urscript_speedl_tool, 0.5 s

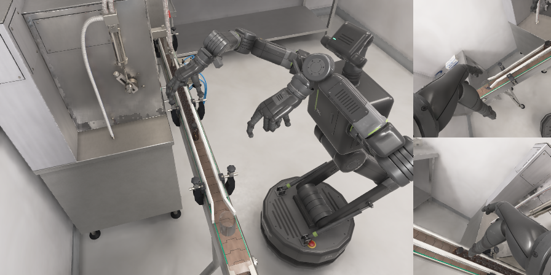R -109 733 926, -12 98 -14, -96 -15 -24, 96, tips 15 -12 123, 24 105 124, 6 106 125, -10 40 66, -21 39 60. L 158 645 654, 0 100 0, 97 0 26, 96, tips 15 12 123, 24 -105 124, 6 -106 125, -10 -40 66, -21 -39 60. Camera 1884, -3 72 69, 100 4 0

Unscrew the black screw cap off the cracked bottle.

speedl(in_tool([-0.013, -0.045, 0.014, 0.26, -0.17, -0.02]), a=5) # right
rq_move(0) # right
set_thumb([0.000, 0.000, 0.000]) # right
set_index([0.000, 0.000, 0.000]) # right
set_middle([0.000, 0.000, 0.000]) # right
set_ring([0.000, 0.000, 0.000]) # right
set_little([0.000, 0.000, 0.000]) # right
speedl(in_tool([0.000, 0.000, 0.000, 0.00, 0.00, 0.00]), a=5) # left
rq_move(0) # left
set_thumb([0.000, 0.000, 0.000]) # left
set_index([0.000, 0.000, 0.000]) # left
set_middle([0.000, 0.000, 0.000]) # left
set_ring([0.000, 0.000, 0.000]) # left
set_little([0.000, 0.000, 0.000]) # left
